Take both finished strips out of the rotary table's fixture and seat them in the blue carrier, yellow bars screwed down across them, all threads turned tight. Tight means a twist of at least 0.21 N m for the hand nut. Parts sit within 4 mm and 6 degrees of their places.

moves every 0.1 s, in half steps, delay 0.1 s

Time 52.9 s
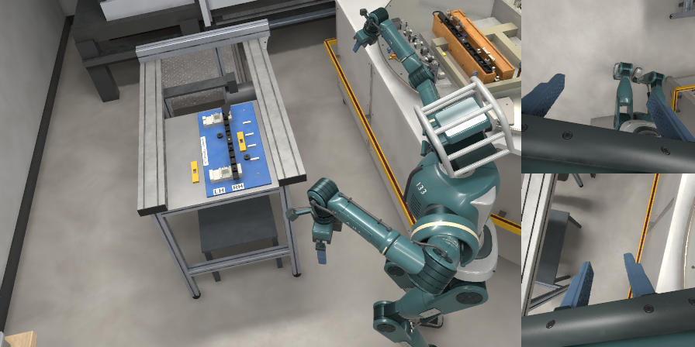C547 R571807704473586543585501553042e619798626 L506785439500600500528500596110e559746390

B490502486
B496498492
B495492487
B490485473
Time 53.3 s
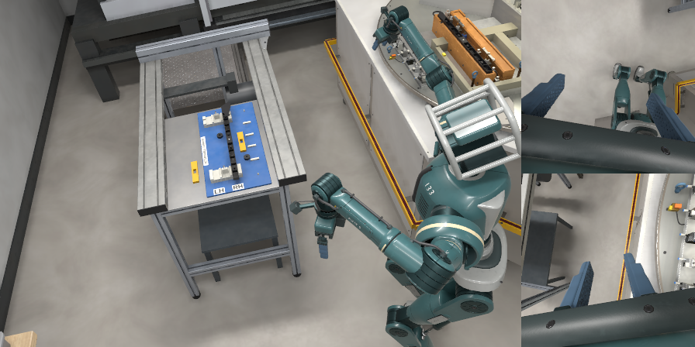C547 R588806703475586544588501548042e631798623 L507785442500600500533500594110e559747390

B484478460
B479473450
B476469443
B475468440
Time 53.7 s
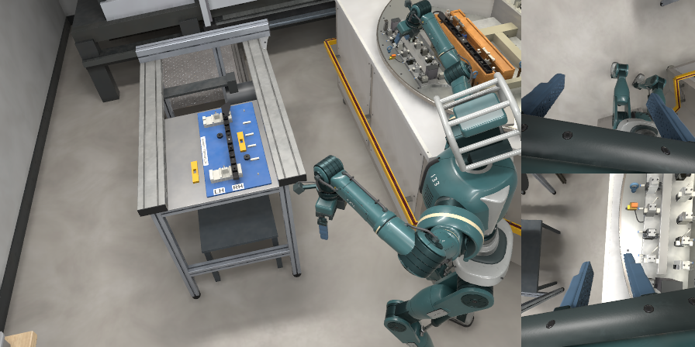C547 R619807712480586546592500538042e654798626 L511785460501600500543500590110e557747403

B476468441
B477471446
B481475453
B485481464
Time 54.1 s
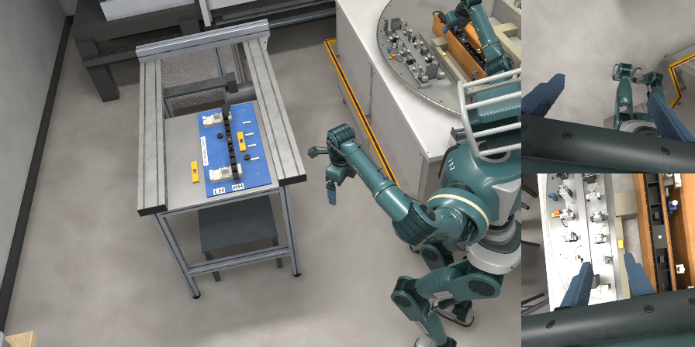C547 R672807717488586549598501522042e692798627 L523785488500600500558500582110e558746424

B491488476
hold
hold
hold
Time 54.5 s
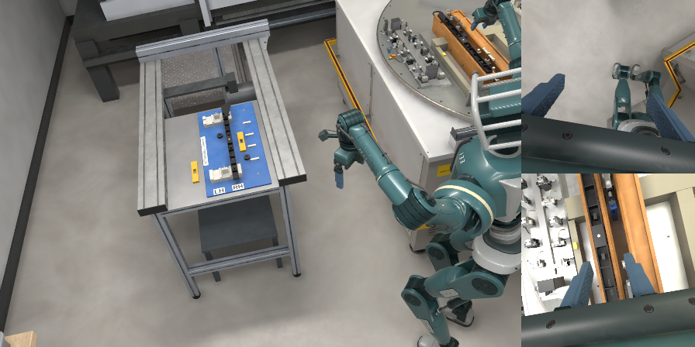C547 R696807717492586550599501515042e708798625 L530784500500600500564500577110e559746433

hold
hold
hold
hold
